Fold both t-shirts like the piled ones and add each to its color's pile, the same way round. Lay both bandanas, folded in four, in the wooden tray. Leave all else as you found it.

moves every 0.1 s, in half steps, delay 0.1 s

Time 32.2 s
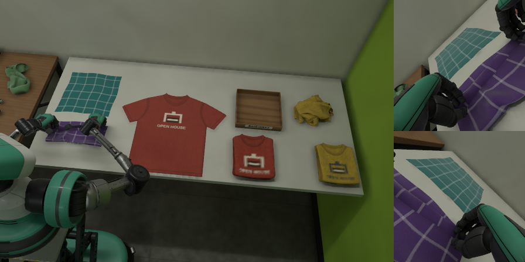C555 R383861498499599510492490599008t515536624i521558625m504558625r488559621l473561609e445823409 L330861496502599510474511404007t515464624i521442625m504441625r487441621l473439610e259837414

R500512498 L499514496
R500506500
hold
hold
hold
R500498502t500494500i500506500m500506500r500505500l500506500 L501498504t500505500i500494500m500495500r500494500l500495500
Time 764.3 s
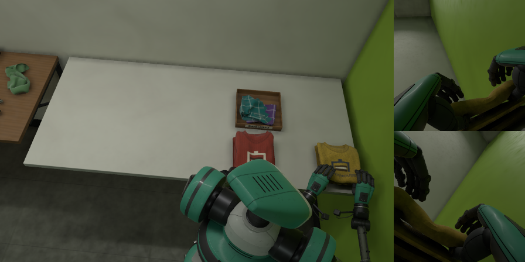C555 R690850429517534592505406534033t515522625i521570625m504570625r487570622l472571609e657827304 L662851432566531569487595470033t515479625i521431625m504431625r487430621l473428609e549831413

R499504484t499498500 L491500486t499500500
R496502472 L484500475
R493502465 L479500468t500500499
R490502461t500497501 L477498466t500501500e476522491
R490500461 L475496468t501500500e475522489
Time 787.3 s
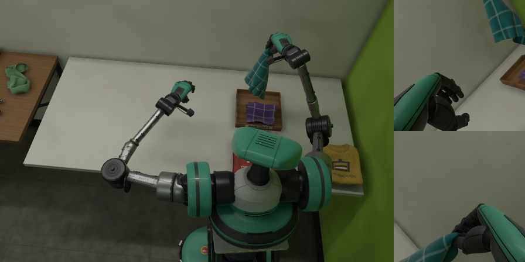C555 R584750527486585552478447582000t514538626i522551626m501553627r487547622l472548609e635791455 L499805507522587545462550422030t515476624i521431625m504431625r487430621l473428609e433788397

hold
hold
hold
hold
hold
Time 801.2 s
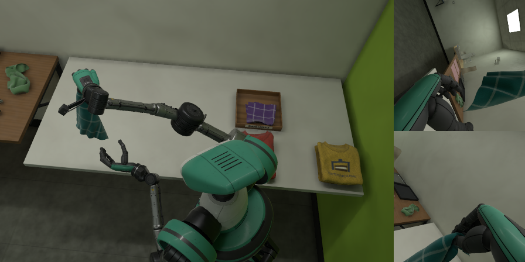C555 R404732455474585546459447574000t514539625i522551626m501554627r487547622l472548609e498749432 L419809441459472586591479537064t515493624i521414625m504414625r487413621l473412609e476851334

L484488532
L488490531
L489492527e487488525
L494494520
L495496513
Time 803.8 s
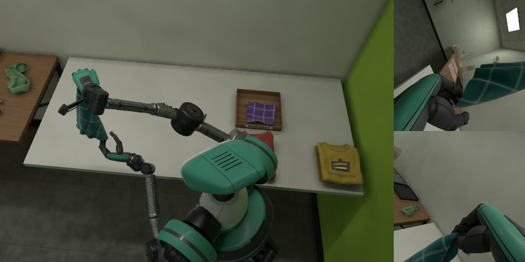C555 R404732455474585546459447574000t514539625i522551626m501554627r487547622l472548609e498749432 L414806450459471587591479536019t515473625i521439626m504439626r488437621l472409609e472847343

Lt500496500i500506500m500506500r500505500
Lt500495500i500506500m500506500r500505500
Lt500495500i500505500r500505500
Lt500495500r500505500
Lt500495500i500506499m500505500r500505500
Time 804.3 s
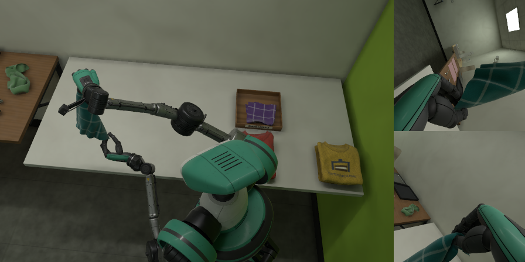C555 R404732455474585546459447574000t514539625i522551626m501554627r487547622l472548609e498749432 L414806450459471587591479536002t515466625i521447626m504448626r488445622l472409609e472847343

Lt500495500r500505500
Lt500494500r500505500
Lt500492499m500502499
Lt501482494i499508497m500505497l500501500
Lt503468485i498517493m501509495
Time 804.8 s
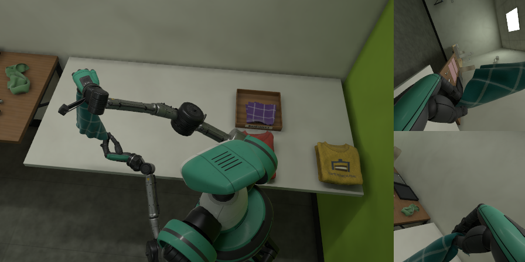C555 R404732455474585546459447574000t514539625i522551626m501554627r487547622l472548609e498749432 L414806450459471587591479536000t515462626i522449626m504452626r488453622l472409609e472847343

Lt506458475i497524488m501512492l500502501
Ll500503501
hold
Lm500511494l501501500
Lt506459476
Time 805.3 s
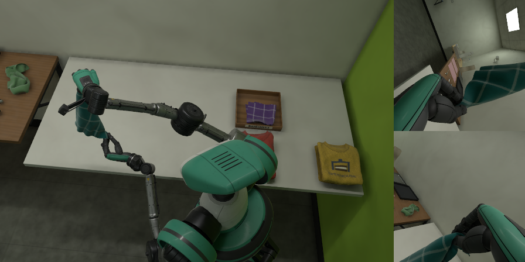C555 R404732455474585546459447574000t514539625i522551626m501554627r487547622l472548609e498749432 L414806450459471587591479536000t514461625i521450626m505454625r488453622l472413610e472847343

hold
Ll500501500
hold
hold
hold
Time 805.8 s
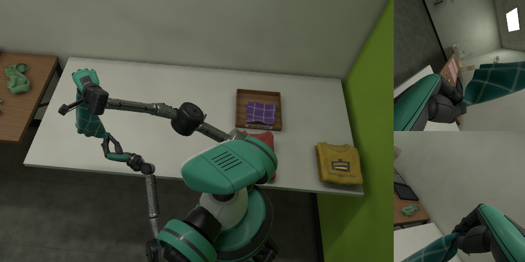C555 R404732455474585546459447574000t514539625i522551626m501554627r487547622l472548609e498749432 L414806450459471587591479536000t514460625i521449626m504454625r488453622l473414610e472847343

Ll500501500
hold
hold
hold
hold
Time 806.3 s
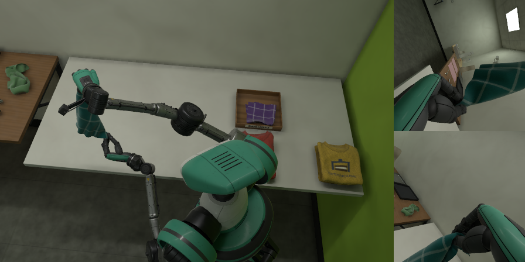C555 R404732455474585546459447574000t514539625i522551626m501554627r487547622l472548609e498749432 L414806450459471587591479536000t514460625i521449626m504454625r488453622l473415610e472847343

hold
hold
Lt506459476
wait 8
R505498505500498500500 L497496496496502499500
R510498510498496500500 L492492491489506498500
R518500519498492500500e519502553 L487486486484510499500
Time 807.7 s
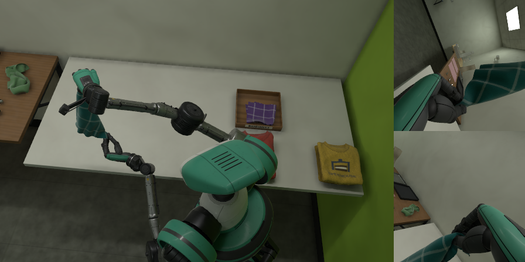C555 R405732456473585546458447574000t514539625i522551626m501554627r487547622l472548609e498749433 L414806450460473587591479536000t514460625i521449626m504454625r488453622l473415610e472847343

R521502522496488503500e528500568 L484482481477514499500
R526504525496488503500e535500570 L485478479475514499500
R526506525496486503500 L486478481475514499500
R524506526494486501500 L484478483476514501500
R524506526494486501500 L484474483476514501500
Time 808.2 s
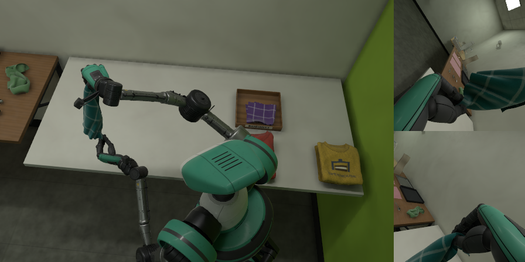C555 R410734461467585541452448570000t514539625i522551626m501554627r487547622l472548609e505750448 L410802446470491595595485529000t514460625i521449626m504455625r488453622l473415610e464846337

R523506524495488503500 L484474483476514501500
R525508523495488503500 L486474482476516503500
R524508526493488504500 L487474484474516503500e446462475
R524510526493486504500t507540476 L489474486474514503500e446458478
R524510526493486504500 L489472488476514503500
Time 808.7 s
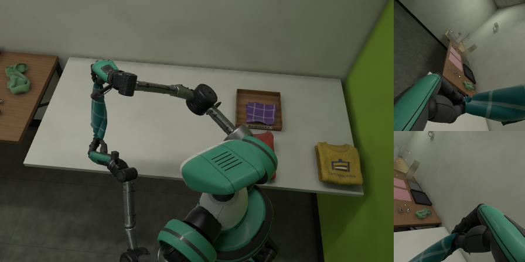C555 R416736467461586532446450568000t514542625i522551626m501552626r487547622l472548609e511755460 L407797442482512598598492519000t514460625i521449626m504455625r488453622l473415610e451839331

R524512526494488501500 L492472489477514505500
R524510526492488502500 L492470489475514505500
R525512523492488502500 L494470491475514507500
R526512525493488504500 L496470493477514507500
R526512525493488504500 L497470495477514507500
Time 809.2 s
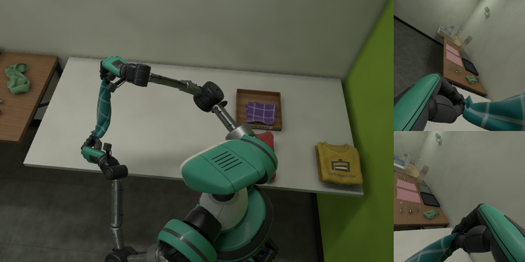C555 R422739473456587523439453564000t513543624i522551626m501552626r487547622l472548609e519762470 L405791439493532594600500508000t514459625i521449626m504455625r488453622l473415610e440828328

R526514527491488504500 L499466496477514507500
R527516529489486504500 L497464496475514509500
R527518531489486504500 L499464496476514511500
R529518531489486504500 L499462496478514511500
R529520531488486502500 L499462496478514511500
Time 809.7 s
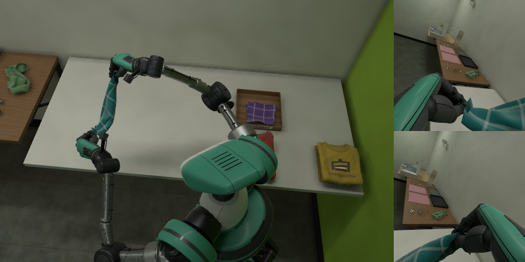C555 R428744479451587510434456561000t513543624i522551626m501552626r487547622l472548609e527769477 L405783438501551586600507495000t514459625i521449626m504455625r488453622l473415610e433817329

R529520531488486502500 L499460496478514513500
R527522529486486503500 L499458496478514513500
R526524527487486505500 L502458498481514514500e482452510
R526524525487488505500 L500458500481514514500e482450512
R526526525484488503500 L500458500481512514500t506461477e487450515
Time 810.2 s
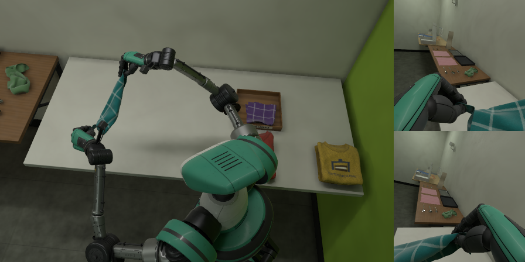C555 R435749486448585495428460557000t513543624i522551626m501552626r487547622l472548609e536778482 L405773437504566575597516480000t515459624i521449626m504455625r488453622l473415610e428806333

R523526522484490503500 L500456500481512516500
R520526516484490503500 L502456500481512516500
R519530510484492503500 L502458500481514516500
R514530507482492504500 L502456502481512518500
R511532504482494504500 L503456505484512520500
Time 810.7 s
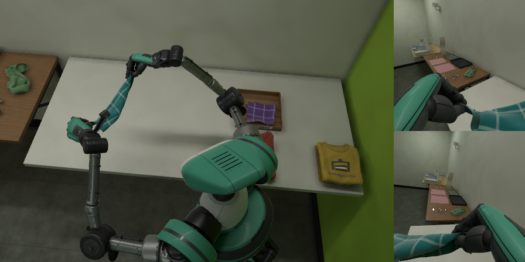C555 R440756490447582479425465556000t513543624i522551626m501552626r487547622l472548609e544785484 L404763436502578562591525466000t515459624i521448626m504455625r488453622l473415610e425794337

R511532502484494503500 L506456511484512520500
R513534501484494503500 L509456514484512520500
R511536502483494506500 L514456518486512519500
R511538502481496506500 L517456521486512521500
R508540500480496504500 L518456527486512523500
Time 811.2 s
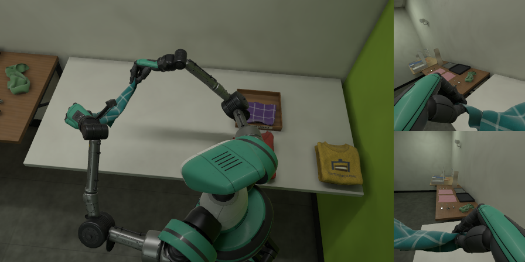C555 R443765490445576464423471556000t513543624i522550626m501552626r487547622l472548609e549792484 L406752439494586551581534452000t515458624i521448626m504455625r488453622l473415610e425782343

R506542501478494505500 L518456529486510523500
R506546501477494505500 L521456530488510523500
R504548501475494507500 L523458530490508522500
R502548500475494507500 L523460530492508522500
R499546496473496508500 L522466526492506520500
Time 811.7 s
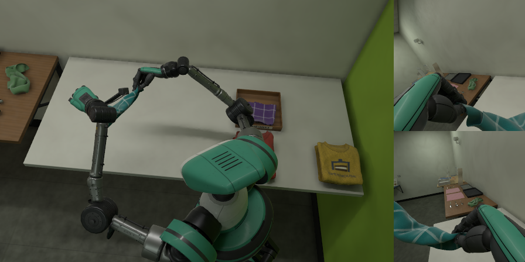C555 R444776489444564448421478558000t513543624i522550626m501552626r487547622l472548609e555801483 L410742446480589542569543441000t515458624i521448626m504455625r488453622l473415610e429771351

R496544489473500506500e521530492 L519472525493504516500
R492540483473502506500 L519476525495504513500
R490538482473504508500 L519478523497504513500
R490534482475506509500 L516482519496502511500
R492530483479506506500 L516484517498502509500
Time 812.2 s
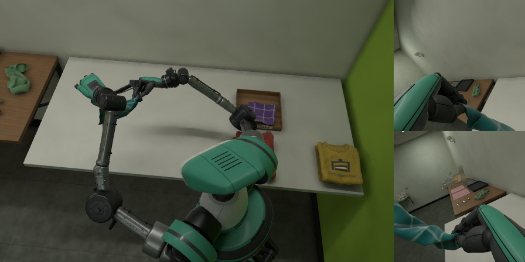C555 R442786485440546435423487563000t513543624i522550626m501552626r487547622l472548609e560810480 L415735453470588538560548436000t515458624i521448626m504454625r488453622l473415610e433764357

R493520485485504505500 L513488514499502506500
R494514489489502504500 L508492509
L503496504500500502500
hold
hold
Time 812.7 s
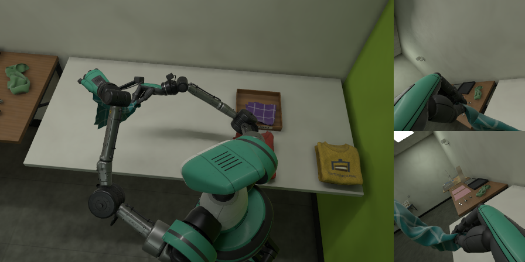C555 R441790482436537432425491566000t513543624i522550626m501552626r487547622l472548609e562815478 L417733455467587538558550435000t515458624i521448626m504454625r488453622l473415610e435761359

hold
hold
hold
hold
hold
